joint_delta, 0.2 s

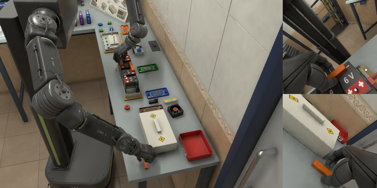R joints 63 71 -113 82 61 -4 28, 460 -441 922, 0 0 -100, 98 20 0, 27, tips 12 20 105, 20 59 106, 6 59 105, -8 34 55, -18 33 50. L joints 84 35 -119 107 115 -65 -107, 321 113 1018, 0 0 -100, 96 27 0, 12, tips 13 -28 104, 19 -53 105, 5 -53 105, -8 -34 54, -18 -33 49. Torso joints 928. Base. Camera 452 -1049 1886, -1 72 -69, 100 2 1

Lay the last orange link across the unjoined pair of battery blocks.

R486496511492493503505499t500500500i500500500m500500500r500500500l500500499 L505503503506502497504488t500494498i500504499m500505498r500500499l500500498 B500500500
